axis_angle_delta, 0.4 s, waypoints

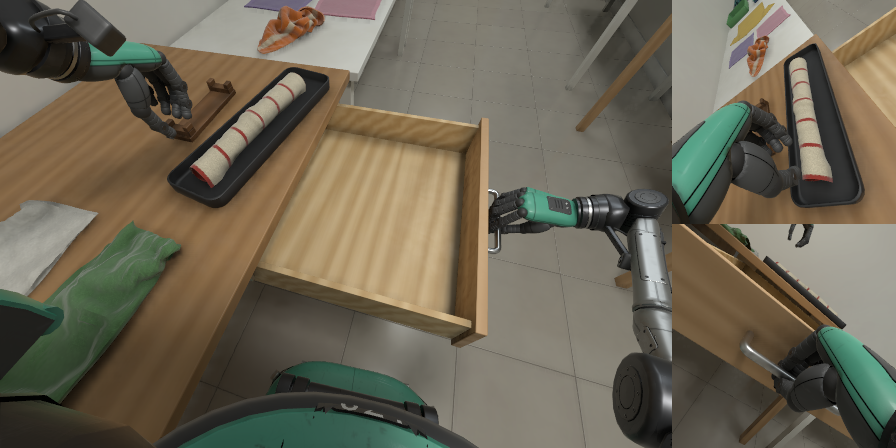R 503 -239 758, 4 55 -84, 5 84 55, 0, tips 15 44 122, 21 52 126, 4 46 122, -12 49 121, -28 58 109. L 436 332 1010, 8 -1 -100, -100 0 -8, 26, tips 15 -26 124, 21 -68 125, 4 -67 125, -13 -68 122, -28 -70 109. Base. Head 11 49. Camera 138 16 1261, 53 13 -84, 20 -98 -3

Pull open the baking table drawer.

right position: 0.2 -0.7 0.6; rotation: 0.38 0.14 -0.92 1.3; thumb: 0.0 -0.5 -0.1; index: 0.1 0.4 0.1; middle: -0.1 0.4 0.1; ring: 0.0 0.3 0.1; little: 0.0 0.1 0.0
left position: 0.0 0.0 0.0; gripper: 2.6; thumb: 0.0 0.1 0.0; index: 0.0 -0.1 0.0; middle: 0.0 0.0 0.0; ring: 0.0 0.0 0.1; little: 0.0 0.0 0.0
base: 0.0 0.0 0.0
